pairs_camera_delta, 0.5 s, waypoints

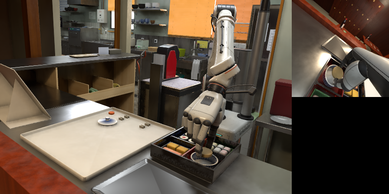R 201 176 843, -5 96 29, -64 19 -75, 30, tips 22 32 177, 21 103 178, 9 63 94, -14 59 84, -31 58 76. Base. Camera 1407, 5 -96 -28

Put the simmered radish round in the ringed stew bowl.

position x=+3 y=+16 z=+3 rotation rx=+0.1 ry=-0.5 rz=-0.1 grip=-16 thumb thumb_x=+1 thumb_y=+6 thumb_z=-1 index index_x=+1 index_y=-6 index_z=-1 middle middle_x=+0 middle_y=-1 middle_z=+1 ring ring_x=+0 ring_y=+0 ring_z=+0 little little_x=+1 little_y=+0 little_z=+1
